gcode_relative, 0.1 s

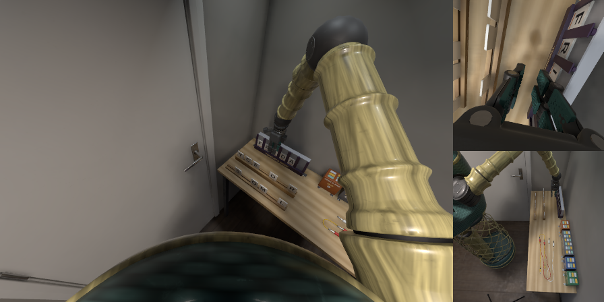R 836 -257 934, 1 0 -100, 76 -65 0, 24. Base. Head 2 48. Camera 129 2 1692, 67 2 -74, 3 -100 0

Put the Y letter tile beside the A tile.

G91 G1 X3.0 Y21.9 Z-4.2
